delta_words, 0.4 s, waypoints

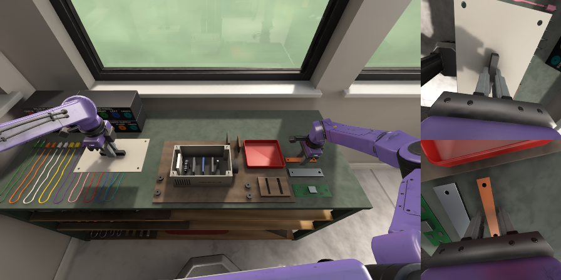R 430 715 452, 0 100 0, 0 0 100, 34. L -366 547 377, 0 100 0, -1 0 100, 13. Base. Head -6 52. Camera 727, 0 78 62, 100 0 0

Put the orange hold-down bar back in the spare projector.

R right 0 close 17 L up 1 tipaway 0 close 6 E503500
